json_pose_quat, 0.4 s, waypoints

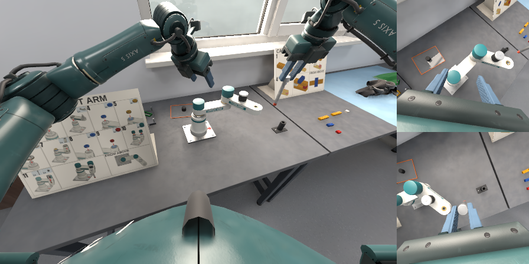R 576 -300 298, 27 2 -96, 13 -99 2, 23. L 587 -13 279, 45 -35 -82, -61 -79 0, 67. Base. Head 0 45. Camera 111 0 498, 71 0 -71, 0 -100 0
{"right": {"position": [0.576, -0.300, 0.298], "rotation": [0.001, 0.988, 0.067, 0.137], "gripper": 0.023}, "left": {"position": [0.587, -0.013, 0.279], "rotation": [0.099, 0.902, -0.309, 0.285], "gripper": 0.067}, "base": [0.000, 0.000, 0.000], "head": [0.001, 0.787]}

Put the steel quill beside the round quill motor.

{"right": {"position": [0.547, -0.230, 0.330], "rotation": [-0.007, 0.985, 0.105, 0.133], "gripper": 0.013}, "head": [-0.007, 0.783]}
